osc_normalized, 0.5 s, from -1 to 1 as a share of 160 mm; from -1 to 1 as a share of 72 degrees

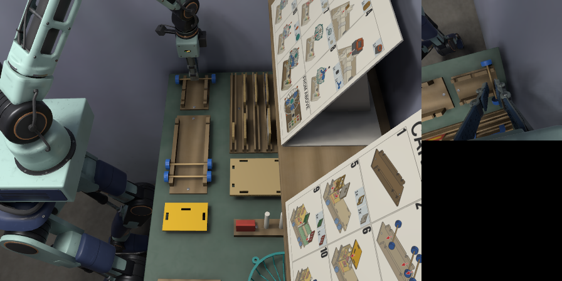R 364 376 55, 0 10 -99, 0 99 10, 19. Base. Camera 515 -562 1024, -8 57 -82, 100 3 -7

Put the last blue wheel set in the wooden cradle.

[0.005, 0.019, -0.172, 0.000, 0.000, -0.007, 0.73, 0.000, 0.000, 0.000]
